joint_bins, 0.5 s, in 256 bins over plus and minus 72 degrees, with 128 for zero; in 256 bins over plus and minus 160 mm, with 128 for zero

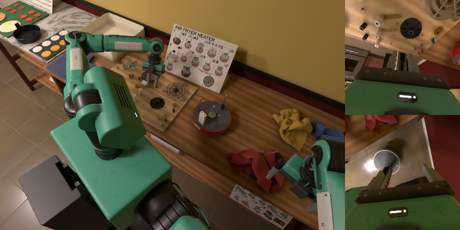R joints 14 115 17 122 -52 100 -144, 351 -407 1286, 0 0 -100, 0 -100 0, 110. L joints 92 68 -99 104 111 -94 64, 472 368 1009, -37 -20 -91, 46 -89 1, 32. Torso joints 680. Base. Camera -10 -323 1887, 40 43 -81, 74 -67 1

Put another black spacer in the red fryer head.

128 128 128 128 128 128 128 255 120 151 126 132 116 126 99 73 128 128 128 128
